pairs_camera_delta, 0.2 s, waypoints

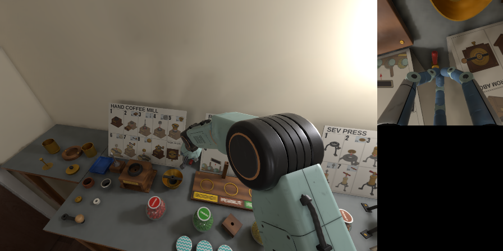R 8 147 801, -4 43 90, -58 -74 33, 3, tips 0 -9 147, 8 5 146, -9 5 146. Base. Camera 707, 0 -77 -64

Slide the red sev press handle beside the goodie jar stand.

position x=+2 y=+3 z=+4 rotation rx=+0.0 ry=+0.3 rz=+0.0 grip=-1 index index_x=+0 index_y=+0 index_z=+0 middle middle_x=+0 middle_y=+0 middle_z=+0
